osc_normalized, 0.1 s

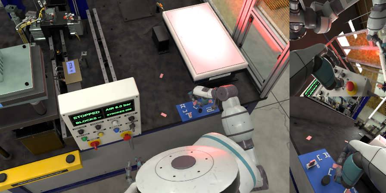R 408 -587 35, 12 7 -99, 99 9 12, 2, tips 24 41 134, 27 72 135, 9 55 81. L 335 -37 181, 78 -61 14, 48 44 -76, 50, tips 21 -23 153, 30 -93 154, 6 -93 154. Base. Camera -23 203 1413, 41 -36 -84, -68 -74 -1

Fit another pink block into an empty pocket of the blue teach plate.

[-0.014, -0.008, -0.022, 0.004, -0.006, 0.001, 0.99, 0.000, 0.000, 0.000, 0.000, 0.000, 0.000, 0.000, 0.000, 0.000, 0.000, 0.000, 0.000, 0.000, 0.000, 0.000, 0.15, 0.000, 0.000, 0.000, 0.000, 0.000, 0.000, 0.000, 0.000, 0.000, 0.000, 0.000, 0.000]
